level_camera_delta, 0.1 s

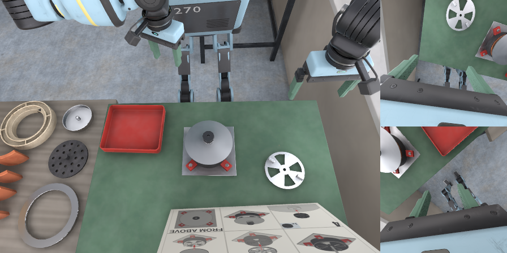R -106 500 479, 0 100 0, -88 0 48, 61. L 273 493 330, 0 100 0, -100 0 -1, 110. Base. Camera 1569, -7 89 45, 100 8 0

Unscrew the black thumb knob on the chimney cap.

R512504477500553500493 L500500500
